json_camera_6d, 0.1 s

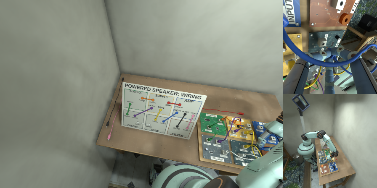R 630 273 623, -32 88 35, -37 22 -90, 4, tips 0 -5 144, 10 4 146, -12 5 146. Base. Camera 754, 0 -54 -84
{"arm": {"position": [0.630, 0.273, 0.623], "rotation": [0.872, 0.414, -0.261, -0.374, 0.221, -0.900], "gripper": 0.004, "thumb": [0.000, -0.005, 0.144], "index": [0.010, 0.004, 0.146], "middle": [-0.012, 0.005, 0.146]}, "base": [0.000, 0.000, 0.000]}

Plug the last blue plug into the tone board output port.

{"arm": {"position": [0.631, 0.275, 0.627], "rotation": [0.884, 0.403, -0.236, -0.346, 0.226, -0.911], "gripper": 0.005, "thumb": [0.000, -0.004, 0.143], "index": [-0.015, -0.001, 0.130], "middle": [0.013, 0.001, 0.132]}, "base": [0.000, 0.000, 0.000]}
